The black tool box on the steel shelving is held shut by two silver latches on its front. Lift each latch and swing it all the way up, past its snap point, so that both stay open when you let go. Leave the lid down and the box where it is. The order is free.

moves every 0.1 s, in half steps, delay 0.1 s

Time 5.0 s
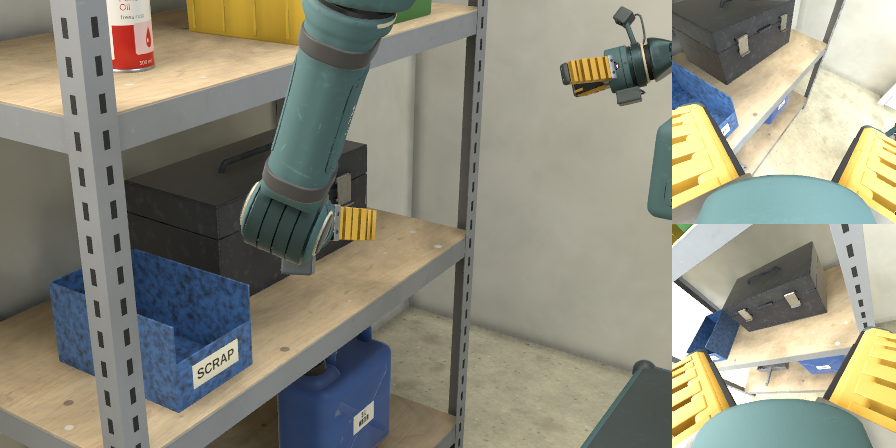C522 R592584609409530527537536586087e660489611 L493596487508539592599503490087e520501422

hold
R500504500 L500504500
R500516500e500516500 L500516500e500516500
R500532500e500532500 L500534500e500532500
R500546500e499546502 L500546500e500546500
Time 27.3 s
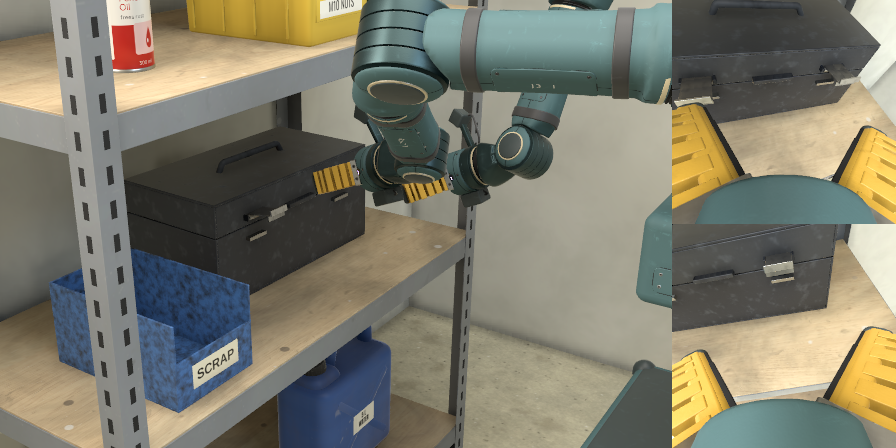C522 R535626605428544553560500580087e605530599 L505615583451543576584500554087e517545477

hold
hold
hold
hold
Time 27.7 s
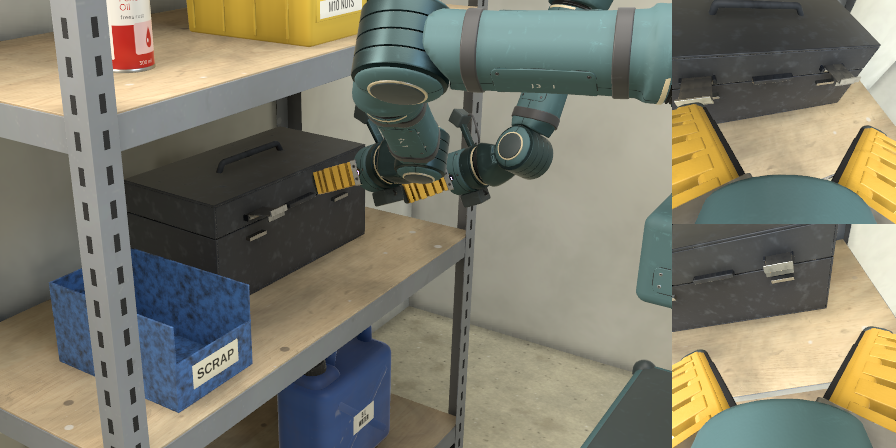C522 R535626605428544553560500580087e605530599 L505615583451543576584500554087e517545477

done
